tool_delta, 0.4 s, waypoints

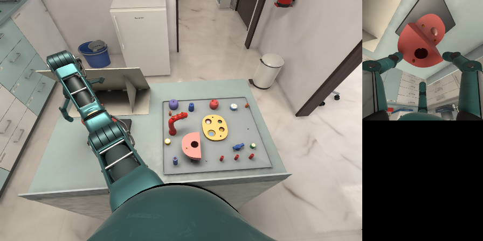R -384 544 427, -12 96 -24, 30 -20 -93, 95, tips 0 -56 152, 49 28 153, -48 28 152. Base. Head -5 54. Camera 1579, 0 81 58, 100 0 0

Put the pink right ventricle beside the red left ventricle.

R481518404500500500501t500500500i501500500m500500500 B500500500 E501500
